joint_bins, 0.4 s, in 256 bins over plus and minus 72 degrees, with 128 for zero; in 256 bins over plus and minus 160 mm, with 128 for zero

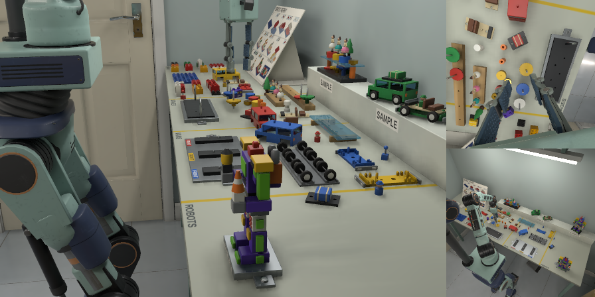R joints -52 42 -28 97 25 49 79, 470 274 136, -1 -1 -100, -91 -41 1, 44. Torso joints 403. Base. Camera 229 -1120 349, 13 94 -32, 99 -14 -1

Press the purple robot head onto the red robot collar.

122 147 133 93 127 142 129 82 128 128 128 128
